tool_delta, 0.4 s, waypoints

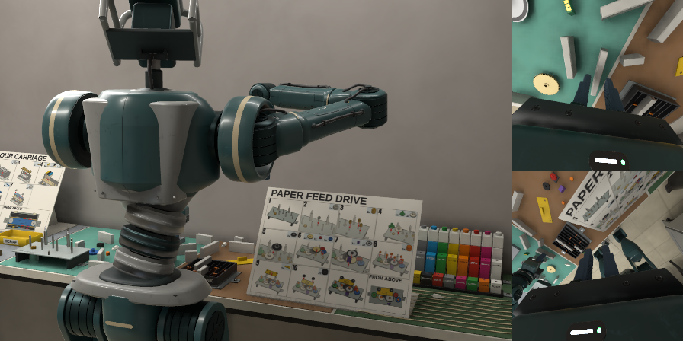R 21 293 1685, -1 100 -1, 59 -1 -81, 19. L -253 548 1882, 0 100 -1, 98 0 -18, 25. Base. Camera 1408, 0 17 99, 100 -1 0

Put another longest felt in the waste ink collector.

R500500500 L501500521499500500494 B500500500
